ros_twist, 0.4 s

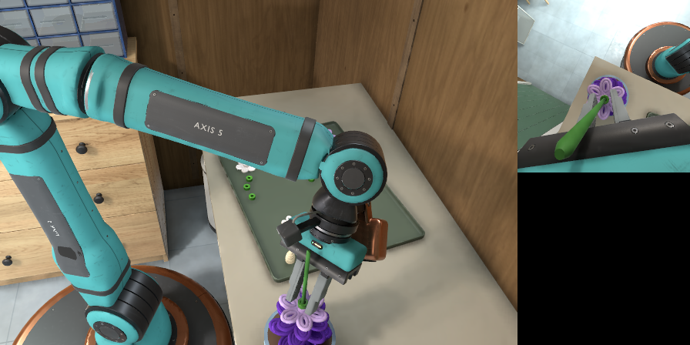R 335 -323 169, -37 -20 -91, -46 89 -1, 25. Camera 129 -660 785, 28 68 -67, 93 -38 -1

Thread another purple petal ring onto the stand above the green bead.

twist: {linear: {x: 0.065, y: 0.072, z: 0.045}, angular: {x: -0.01, y: -0.02, z: 0.00}}
gripper: {position: 0.032}
